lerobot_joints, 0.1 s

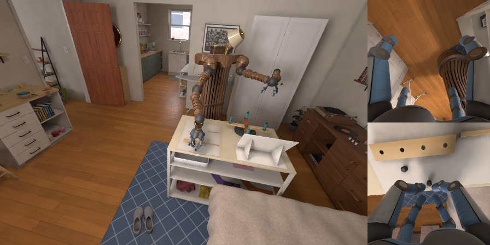R joints 49 79 -102 32 94 -75 -22, 751 -694 875, 0 0 -100, 99 11 0, 31, tips 0 -25 179, 24 0 178, 1 25 178, -25 0 178. L joints 6 86 86 126 -90 -95 30, 251 663 1080, 0 0 -100, 95 -31 0, 195, tips 0 110 179, 110 0 179, 0 -110 179, -110 0 179. Torso joints 364. Base. Camera 1699 -1247 1790, -78 34 -53, 37 93 6
{"right_j1.pos": 48.7, "right_j2.pos": 79.2, "right_j3.pos": -102.2, "right_j4.pos": 32.2, "right_j5.pos": 94.1, "right_j6.pos": -75.2, "right_j7.pos": -21.9, "right_grip.pos": 16, "right_thumb_x.pos": 0.0, "right_thumb_y.pos": -25.1, "right_thumb_z.pos": 178.5, "right_index_x.pos": 24.4, "right_index_y.pos": -0.3, "right_index_z.pos": 178.4, "right_middle_x.pos": 0.6, "right_middle_y.pos": 25.3, "right_middle_z.pos": 178.4, "right_ring_x.pos": -24.8, "right_ring_y.pos": -0.3, "right_ring_z.pos": 178.3, "left_j1.pos": 6.2, "left_j2.pos": 86.1, "left_j3.pos": 85.9, "left_j4.pos": 126.0, "left_j5.pos": -90.0, "left_j6.pos": -94.9, "left_j7.pos": 30.0, "left_grip.pos": 100, "left_thumb_x.pos": 0.0, "left_thumb_y.pos": 109.7, "left_thumb_z.pos": 178.8, "left_index_x.pos": 109.8, "left_index_y.pos": 0.0, "left_index_z.pos": 178.8, "left_middle_x.pos": 0.0, "left_middle_y.pos": -109.8, "left_middle_z.pos": 178.8, "left_ring_x.pos": -109.8, "left_ring_y.pos": 0.0, "left_ring_z.pos": 178.8, "t1.pos": 363.6, "forward.pos": 0.0, "left.pos": 0.0, "turn_left.pos": 0.0}

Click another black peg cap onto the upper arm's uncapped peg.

{"right_j1.pos": 48.7, "right_j2.pos": 78.3, "right_j3.pos": -102.1, "right_j4.pos": 32.4, "right_j5.pos": 93.5, "right_j6.pos": -74.5, "right_j7.pos": -21.5, "right_grip.pos": 16, "right_thumb_x.pos": 0.0, "right_thumb_y.pos": -24.6, "right_thumb_z.pos": 178.7, "right_index_x.pos": 24.6, "right_index_y.pos": -0.3, "right_index_z.pos": 178.0, "right_middle_x.pos": 0.6, "right_middle_y.pos": 25.7, "right_middle_z.pos": 178.6, "right_ring_x.pos": -24.8, "right_ring_y.pos": -0.3, "right_ring_z.pos": 178.3, "left_j1.pos": 6.2, "left_j2.pos": 86.1, "left_j3.pos": 85.9, "left_j4.pos": 126.0, "left_j5.pos": -90.0, "left_j6.pos": -94.9, "left_j7.pos": 30.0, "left_grip.pos": 100, "left_thumb_x.pos": 0.0, "left_thumb_y.pos": 109.7, "left_thumb_z.pos": 178.8, "left_index_x.pos": 109.8, "left_index_y.pos": 0.0, "left_index_z.pos": 178.8, "left_middle_x.pos": 0.0, "left_middle_y.pos": -109.8, "left_middle_z.pos": 178.8, "left_ring_x.pos": -109.8, "left_ring_y.pos": 0.0, "left_ring_z.pos": 178.8, "t1.pos": 363.6, "forward.pos": 0.0, "left.pos": 0.0, "turn_left.pos": 0.0}
